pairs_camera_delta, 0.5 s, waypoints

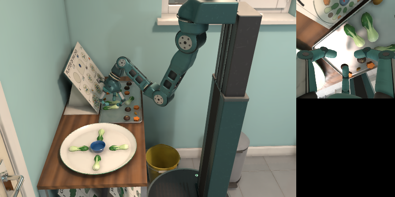R -190 31 1574, -1 85 53, 89 -24 40, 48, tips 0 -33 136, 28 16 136, -28 16 136. Base. Camera 935, 1 -84 -54

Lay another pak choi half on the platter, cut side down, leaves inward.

position x=-16 y=-41 z=+78 rotation rx=+0.4 ry=-1.9 rz=-0.9 grip=+1 thumb thumb_x=+0 thumb_y=+0 thumb_z=+0 index index_x=+0 index_y=+0 index_z=+0 middle middle_x=+0 middle_y=+0 middle_z=+0 | base forward=+0 left=+0 turn_left=+0.0
